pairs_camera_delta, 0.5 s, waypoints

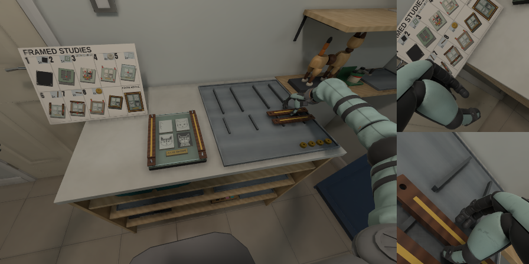R 433 -106 729, -3 64 77, -18 -76 63, 36, tips 12 15 105, 20 64 106, 6 64 105. L -517 56 375, -2 64 77, -5 76 -64, 11, tips 13 -23 104, 13 -56 105, 6 -36 62. Base. Head -12 42. Camera 513, 3 -65 -76

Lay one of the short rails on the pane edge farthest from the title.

R: position x=+0 y=+5 z=+6 rotation rx=-0.1 ry=-0.3 rz=-0.4 grip=-6 thumb thumb_x=+1 thumb_y=+4 thumb_z=+0 index index_x=+0 index_y=-5 index_z=-1 middle middle_x=+0 middle_y=-3 middle_z=+0 | L: position x=+0 y=+0 z=+0 grip=-1 thumb thumb_x=+0 thumb_y=+0 thumb_z=+0 index index_x=+0 index_y=+0 index_z=+0 middle middle_x=+0 middle_y=+0 middle_z=+0 | base forward=+0 left=+0 turn_left=+0.0
